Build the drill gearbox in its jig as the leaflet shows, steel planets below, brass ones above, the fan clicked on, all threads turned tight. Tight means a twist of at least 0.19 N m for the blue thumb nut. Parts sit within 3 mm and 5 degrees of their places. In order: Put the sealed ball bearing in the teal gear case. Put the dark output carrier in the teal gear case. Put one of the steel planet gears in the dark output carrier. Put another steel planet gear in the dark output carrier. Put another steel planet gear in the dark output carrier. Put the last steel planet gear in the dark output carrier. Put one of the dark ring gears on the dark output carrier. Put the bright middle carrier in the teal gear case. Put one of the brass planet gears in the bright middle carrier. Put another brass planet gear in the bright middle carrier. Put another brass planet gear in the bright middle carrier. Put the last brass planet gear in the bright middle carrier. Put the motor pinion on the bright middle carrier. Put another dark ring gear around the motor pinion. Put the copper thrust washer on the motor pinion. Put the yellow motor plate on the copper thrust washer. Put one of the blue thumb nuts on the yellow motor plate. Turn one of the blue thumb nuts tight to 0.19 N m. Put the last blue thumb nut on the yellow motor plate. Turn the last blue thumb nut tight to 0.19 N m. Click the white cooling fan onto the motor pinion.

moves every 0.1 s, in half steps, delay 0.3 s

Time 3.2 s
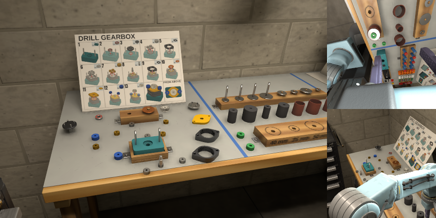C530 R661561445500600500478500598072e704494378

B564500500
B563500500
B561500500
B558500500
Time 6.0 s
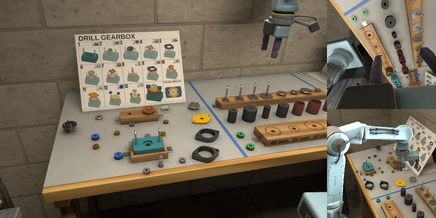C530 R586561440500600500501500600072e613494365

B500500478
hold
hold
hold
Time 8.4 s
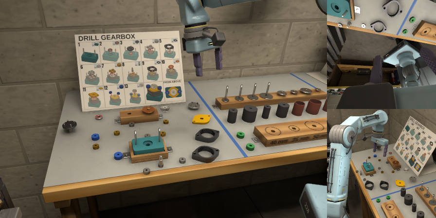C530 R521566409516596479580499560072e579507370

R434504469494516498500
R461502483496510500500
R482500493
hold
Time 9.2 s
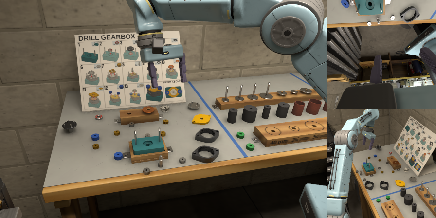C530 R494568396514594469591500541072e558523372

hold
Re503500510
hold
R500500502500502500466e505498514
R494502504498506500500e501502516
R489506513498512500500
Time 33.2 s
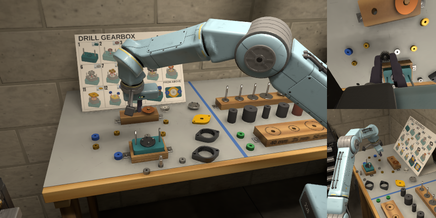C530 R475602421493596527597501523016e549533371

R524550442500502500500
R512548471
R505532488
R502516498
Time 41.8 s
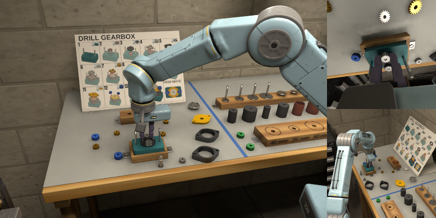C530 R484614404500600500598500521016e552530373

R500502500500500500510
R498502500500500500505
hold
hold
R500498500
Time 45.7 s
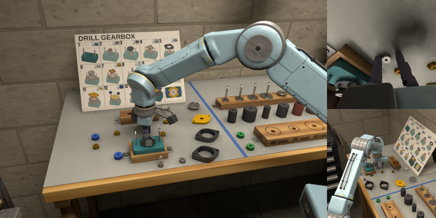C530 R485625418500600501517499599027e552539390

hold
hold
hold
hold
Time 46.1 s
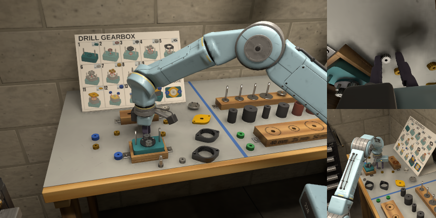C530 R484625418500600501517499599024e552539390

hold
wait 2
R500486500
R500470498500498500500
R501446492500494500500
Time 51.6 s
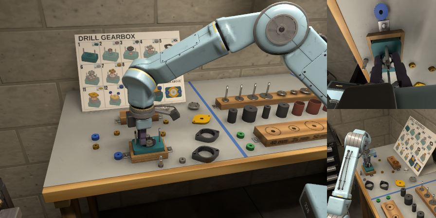C530 R483613397498600500469500595021e557528382

R602472469500524496500
R604514469500524496500
R588552474500522498500
R559576482500516498500
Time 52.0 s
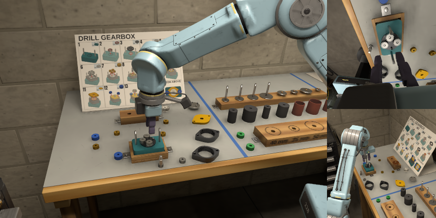C530 R493602394498600500477500597027e567518379

R537580489500508498500
R516564495
R504540498
R502518498
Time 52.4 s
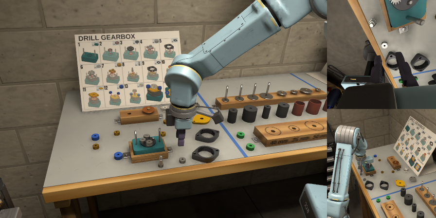C530 R512610388499600501493499600027e575510375

R500506500
hold
hold
R500504502500502500500
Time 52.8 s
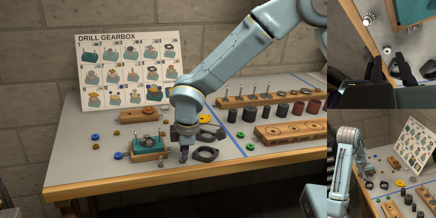C530 R514620387500600500494500600027e571513376

R500508502
R500516502500502500500
R502522502500502500500
R500518502
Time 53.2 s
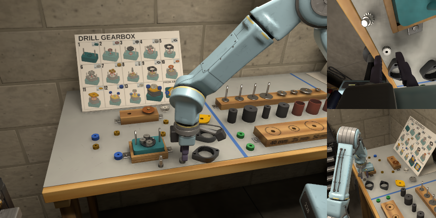C530 R514621388500600500494500600027e571513376

R500510500
R500506500
R500502502
hold
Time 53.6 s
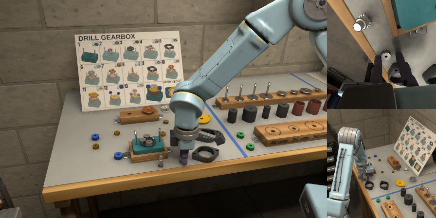C530 R514625388500600500495500600027e569515377

hold
R500500500500500500473
hold
hold
hold
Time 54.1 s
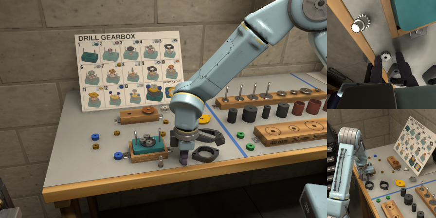C530 R514625388500600500495500600027e569515377

hold
hold
hold
hold
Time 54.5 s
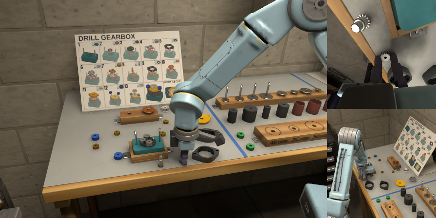C530 R514625388500600500495500600016e569515377

R498490500
R496478502
R489458507500498500500
R479440513500494500500
R465422520500492500500
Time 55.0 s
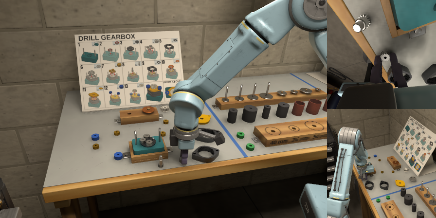C530 R514624388500600500495500600016e569515377

R450414524500488500500
R444422528500486500500
R442442530500486500500
R446474528500488500500
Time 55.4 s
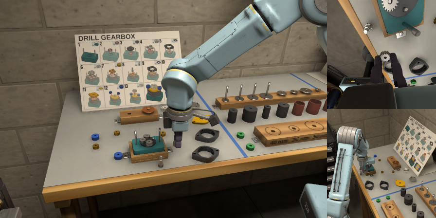C530 R509612391500600500492500600016e573512376

R456508523500490500500
R471538516500494500500
R483554509500496500500
R492546503
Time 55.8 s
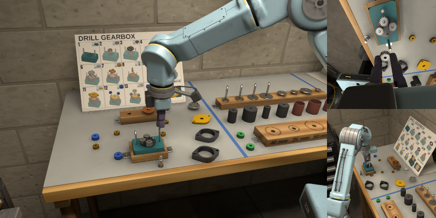C530 R496599398500600500481500598016e569516379

R498530502
R500514500
hold
hold
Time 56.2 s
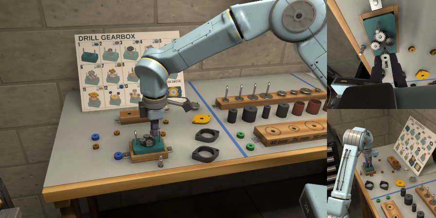C530 R492609400500600500478500598016e563522382

hold
R500502500
R500506500
R500510500
R498510500
R498508500
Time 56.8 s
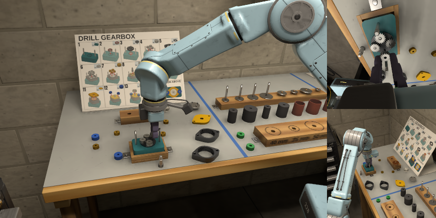C530 R492610400500600500478500598016e563522382

R500508500
R500510500
R500510500
R500508500
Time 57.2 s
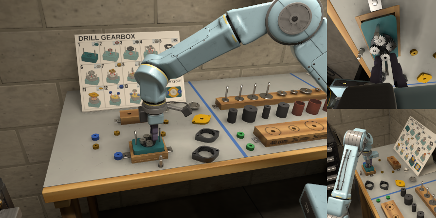C530 R492612400500600500478500598016e562523382

hold
hold
R500502500500500500510
R500502500500500500505
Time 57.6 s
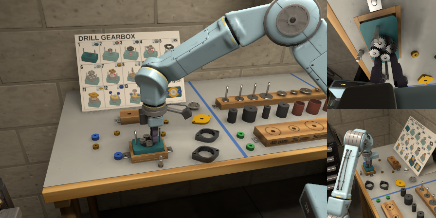C530 R492614400500600500478500598016e561524382

hold
hold
hold
R502498498
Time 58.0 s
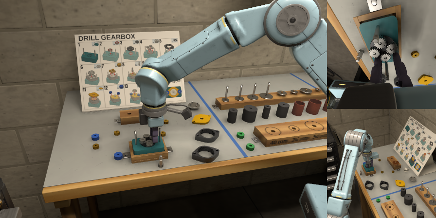C530 R492614400500600500478500598021e561524382

R502492498
R500480498
R504462498500500500540
R512440497500500500540
R531432492500500500540
R557442486500500500536
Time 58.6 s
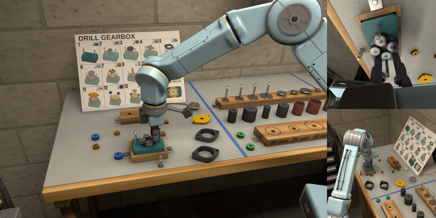C530 R492612399500600500478500598021e562523382

R586468480
R606500476
R612532470e569456487
R608556472
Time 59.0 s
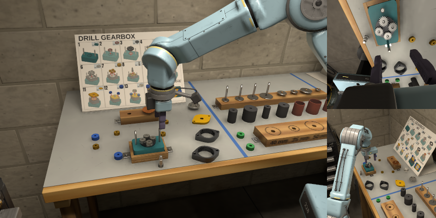C530 R499599397500600501478499598061e571514379

R592568479
R563568484
R537558491
R516542495
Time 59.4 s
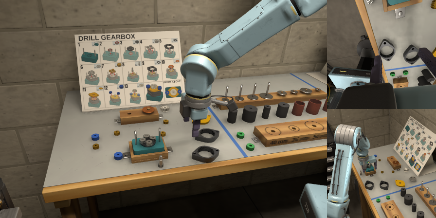C530 R523605391500600501478499598070e586504375

R504524498
hold
hold
R500500500
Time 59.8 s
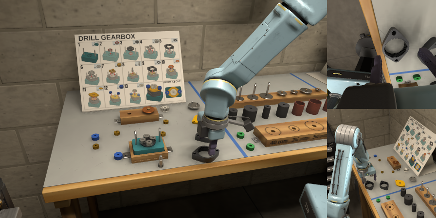C530 R533618389500600500478500598070e585505376

hold
R500504500
R500508502
R500516502
R500526500
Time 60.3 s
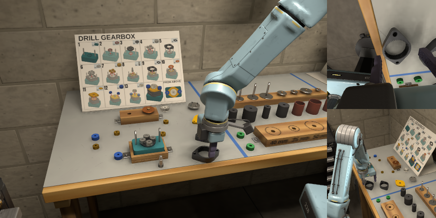C530 R533619389500600500478500598070e584506376

R500528500
R500522500
R500512500
R500504502
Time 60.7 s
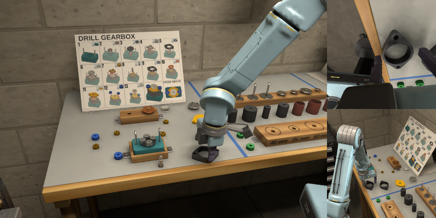C530 R533623389500600500478500598070e581507378

hold
R500500502500500500460
R500500500500500500460
R500500500500500500460
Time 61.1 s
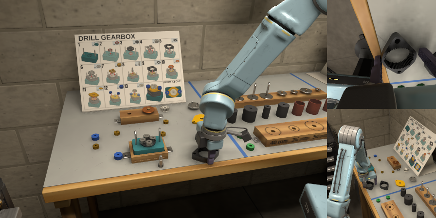C530 R533625389500600500478500598070e579509378

R500500500500500500460
R500500500500500500490
R500500500500500500490
R500500500500500500490
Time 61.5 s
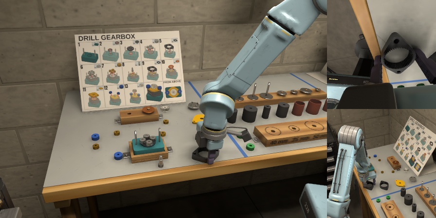C530 R533625389500600500478500598059e579509379

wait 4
R498490500
R498476500
R492456501
R482438501
R460424503
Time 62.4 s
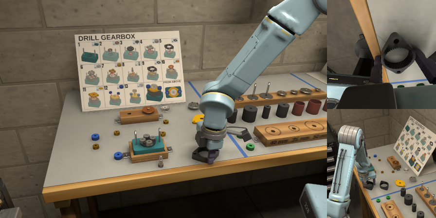C530 R533625389500600500478500598059e580508378

R439422506
R413432508
R397448507
R389468508
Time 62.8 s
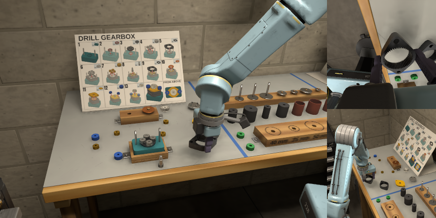C530 R528612390500600500478500598059e585505375

R391484508
R405498507
R425506507
R454510505500502502500
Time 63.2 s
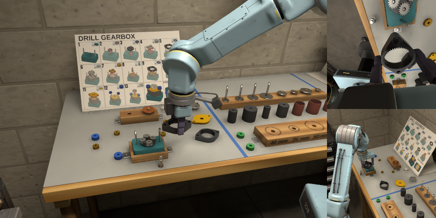C530 R507600392500600500478500598059e576510376

R474510502
R490504499
R498502500
hold
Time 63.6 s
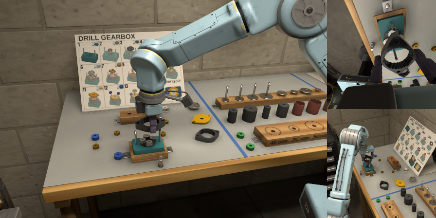C530 R490601393500600500479500598059e564519378

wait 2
R500502500
R500506500
R500510500
R500510500
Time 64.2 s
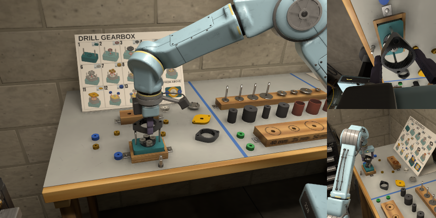C530 R489602393500600500479500598059e563521378

R500510500
R500510500
R500510500
R500510500
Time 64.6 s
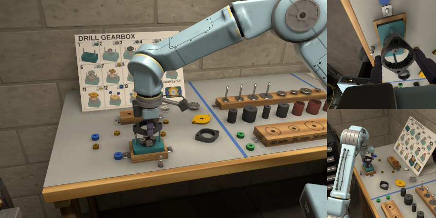C530 R489604393500600500479500598059e562521379

R500510500
R500510500
R500508500
R500508500
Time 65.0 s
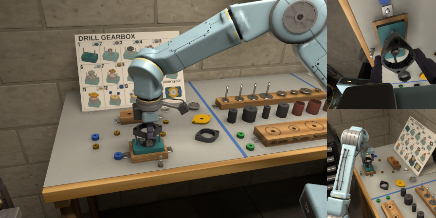C530 R489606393500600500479500598059e562522379

R500510500
R500510500
R500510500
R500508500
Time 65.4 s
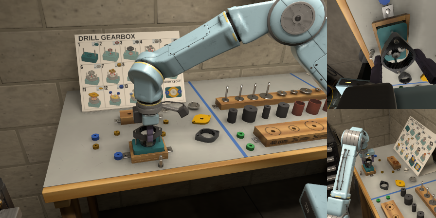C530 R489609393500600500479500598059e561523379

R500508500
R500510500
R500510500
R500510500
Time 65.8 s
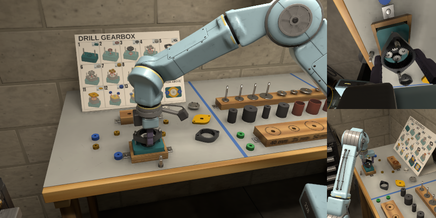C530 R489611393500600500479500598059e560524380

R502510500
R502510500
R500508500
R500508500
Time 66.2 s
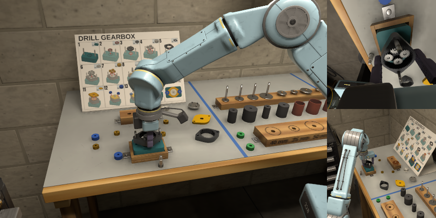C530 R489613393500600500479500598059e559524380

hold
R500500500
hold
hold
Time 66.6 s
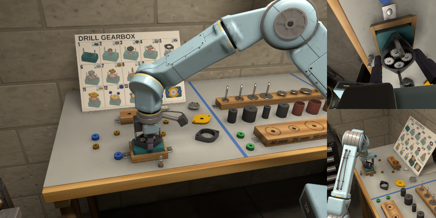C530 R489616393500600500479500598059e559525380

R500502500500500500510
R500502500500500500505
hold
hold
hold
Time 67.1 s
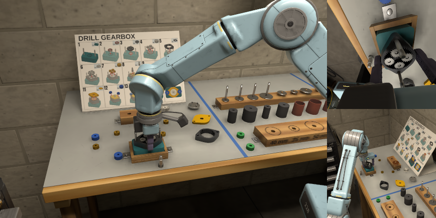C530 R489616393500600500479500598065e559525380

R500498498
R500492498
R500480498
R502460504
R507438511
R518432531500500500493
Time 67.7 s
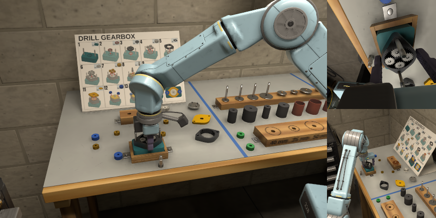C530 R489615393500600500479500598064e559525380

R536440561
R552464590
R563488607500502500500
R566508613
